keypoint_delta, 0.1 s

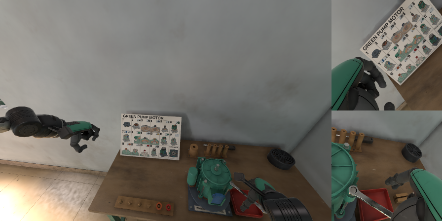R 322 538 215, -9 99 12, 69 -3 72, 96, tips 15 -10 124, 24 102 126, 6 102 125, -10 40 66, -21 39 59. L -305 385 334, 0 100 0, -32 0 -95, 15, tips 17 -26 106, 18 -68 108, 6 -44 74, -10 -40 66, -21 -39 59. Base. Camera 755, 0 55 83, 100 0 0

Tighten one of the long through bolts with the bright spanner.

R500502500515500515485501485t500513501i500491500m500488500r500500500l500500500 L500500500499500496502500504t500500501i500500500m500500500r500500500l500500500 B500500500
